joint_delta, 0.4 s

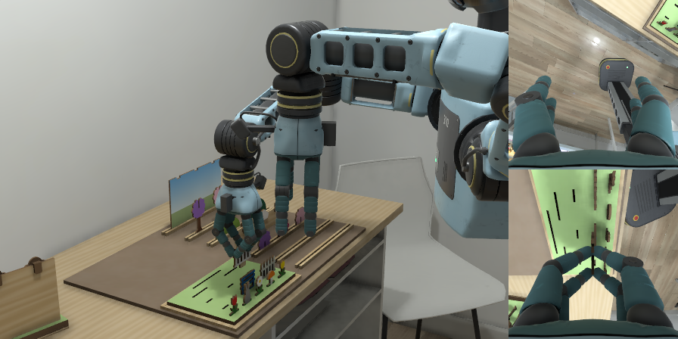R joints 98 17 -107 84 -81 77 90, 490 -35 121, -1 -1 -100, -91 42 0, 0, tips 18 -7 129, 19 6 130, -19 6 130, -19 -8 130. L joints 0 124 20 118 -51 89 -56, 363 306 335, 0 0 -100, 0 -100 0, 112, tips 19 66 131, 19 -66 131, -19 -66 131, -19 66 131. Torso joints 742. Base. Camera 324 1222 676, 10 -95 -30, -99 -11 -1

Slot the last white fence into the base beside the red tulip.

R428347498300490475464500t500524485i500464472m500465473r500534474 L500501501500501500501500 B500500500
